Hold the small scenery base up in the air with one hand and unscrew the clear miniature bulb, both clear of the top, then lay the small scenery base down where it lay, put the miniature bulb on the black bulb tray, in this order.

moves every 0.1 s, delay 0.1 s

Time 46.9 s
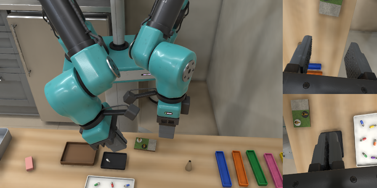C540 R489635356550587498496501400004 L520629371500600500517500599056

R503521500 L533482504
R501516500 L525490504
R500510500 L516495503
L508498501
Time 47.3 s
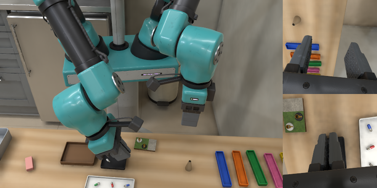C540 R490643356550587498495500400004 L532621372500600500517500599056

L503499500
hold
hold
R500501500
R501502501
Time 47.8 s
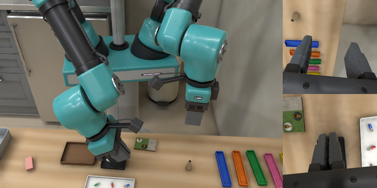C540 R490644356550587498496500400004 L534621372500600500517500599056

R501502501
R500503501
R500504500
R500505500
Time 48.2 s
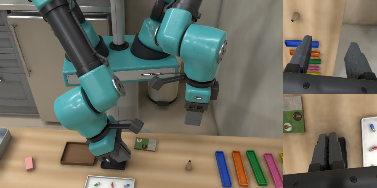C540 R490645357550587498496500400004 L534621372500600500517500599056

R500505500
R500504500
R500504500
R500505500
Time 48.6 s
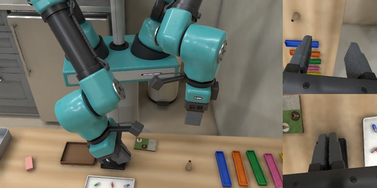C540 R491647357550587498495500400004 L534621372500600500517500599056

R500505500
R500500500
hold
hold
hold
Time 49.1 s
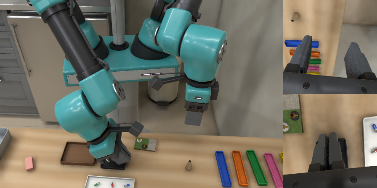C540 R490647357550587498495500400004 L534621372500600500517500599056

hold
hold
R500500500500500500510
R500500500500500500508
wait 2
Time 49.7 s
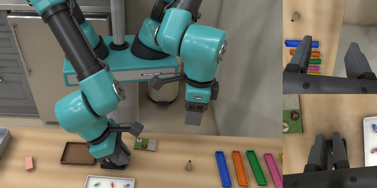C540 R491647357550587498496500400012 L534621372500600500517500599056

hold
hold
R500492500
R499482500500500500528
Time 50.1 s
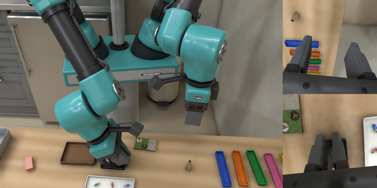C540 R490647357550587498496501400012 L534621372500600500517500599056

R495471499
R490463499
R484459498
R480462497
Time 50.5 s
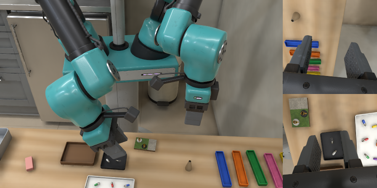C540 R487633356550587498495500400039 L534621372500600500517500599056

R479468497
R481476498
R485483498
R490490499
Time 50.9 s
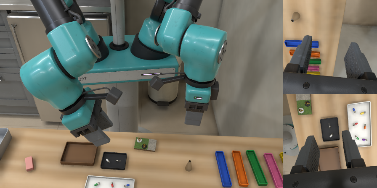C540 R479620355550587498495500400040 L534621372500600500517500599056

R495495499
hold
hold
hold
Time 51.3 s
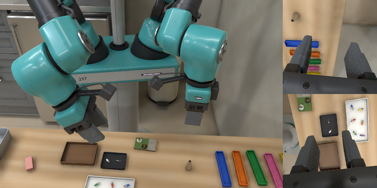C540 R477618355550587498496500400040 L534621372500600500517500599056

hold
hold
hold
hold
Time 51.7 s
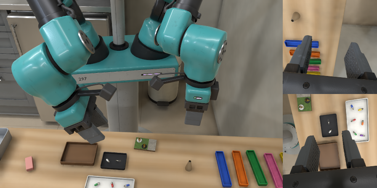C540 R477618355550587498496500400040 L534621372500600500517500599056

hold
hold
hold
hold
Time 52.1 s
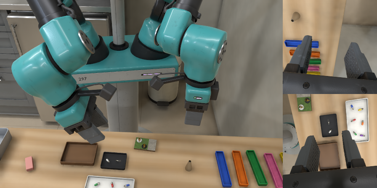C540 R477618355550587498496500400040 L534621372500600500517500599056

done
